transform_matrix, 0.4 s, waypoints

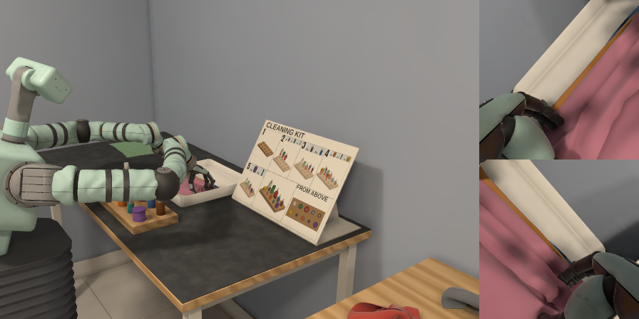R 674 -89 822, -1 -1 -100, 100 0 -1, 36, tips 14 19 104, 17 62 105, 4 75 104. L 678 102 823, -2 0 -100, -100 0 2, 54, tips 13 -7 104, 18 -71 105, 4 -76 105. Base. Camera -110 -1445 1461, 55 77 -32, 82 -58 0
right matrix: -0.004 1.000 -0.015 0.674 1.000 0.004 -0.007 -0.089 -0.007 -0.015 -1.000 0.822; gripper: 0.036; thumb: 0.014 0.019 0.104; index: 0.017 0.062 0.105; middle: 0.004 0.075 0.104
left matrix: -0.002 -1.000 -0.019 0.678 -1.000 0.002 0.001 0.102 -0.001 0.019 -1.000 0.823; gripper: 0.054; thumb: 0.013 -0.007 0.104; index: 0.018 -0.071 0.105; middle: 0.004 -0.076 0.105
base: 0.000 0.000 0.000

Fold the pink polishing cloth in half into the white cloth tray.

right matrix: -0.004 1.000 -0.019 0.674 1.000 0.004 -0.006 -0.089 -0.006 -0.019 -1.000 0.821; gripper: 0.032; thumb: 0.013 0.018 0.104; index: 0.017 0.059 0.104; middle: 0.004 0.067 0.105
left matrix: -0.003 -1.000 -0.023 0.678 -1.000 0.003 0.000 0.102 0.000 0.023 -1.000 0.821; gripper: 0.051; index: 0.017 -0.071 0.105; middle: 0.004 -0.069 0.105
